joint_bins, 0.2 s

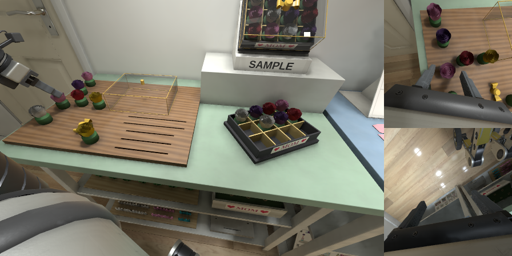R joints 134 105 -106 141 -74 115 -139, 220 -360 93, 0 0 -100, 0 100 0, 110. L joints 93 116 -82 79 -76 76 -36, 255 690 83, 50 2 -87, 4 -100 0, 60. Torso joints 224. Base. Head 32 42. Camera 110 44 343, 62 39 -68, 53 -85 0

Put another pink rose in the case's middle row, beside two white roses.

128 128 128 128 128 128 128 255 130 131 118 132 130 117 130 140 128 128 128 128 128 128
